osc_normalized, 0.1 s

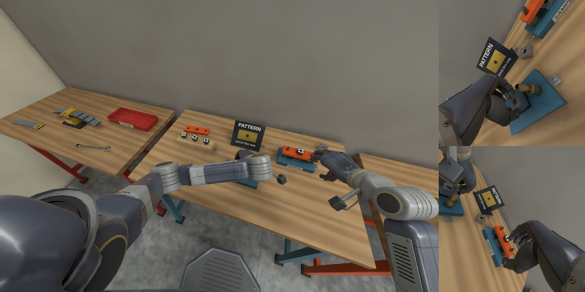R 476 -270 157, 42 -5 -90, 79 51 34, 42, tips 15 18 124, 21 75 126, 4 76 125, -12 76 122, -27 78 109. L 480 0 57, 3 34 -94, -99 11 1, 33, tips 15 -25 124, 22 -74 126, 4 -71 125, -13 -66 121, -28 -69 110. Base. Camera 110 17 619, 64 15 -75, 23 -97 0

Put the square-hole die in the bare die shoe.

[0.000, 0.000, 0.000, 0.000, 0.000, 0.000, 0.12, 0.000, 0.000, 0.000, 0.000, 0.000, 0.000, 0.000, 0.000, 0.000, 0.000, 0.000, 0.000, 0.000, 0.000, 0.000, 0.000, 0.000, 0.000, 0.000, 0.000, 0.000, 0.63, 0.000, 0.000, 0.000, 0.000, 0.000, 0.000, 0.000, 0.000, 0.000, 0.000, 0.000, 0.000, 0.000, 0.000, 0.000, 0.000, 0.000, 0.000]
